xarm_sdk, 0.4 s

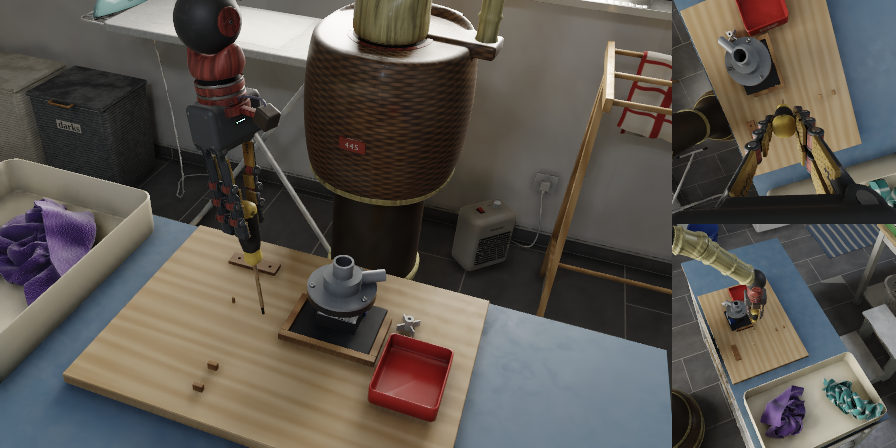R 663 34 222, 3 16 -99, 98 -19 0, 31. Camera 1292 458 759, -74 -33 -59, -44 90 4
arm.set_servo_cartesian([662.6, 33.6, 221.5, -179.8, -9.4, 79.3])
arm.set_gripper_position(199)

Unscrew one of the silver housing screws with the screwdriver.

arm.set_servo_cartesian([630.9, 72.1, 304.6, -178.9, -6.2, 59.1])
arm.set_gripper_position(1)
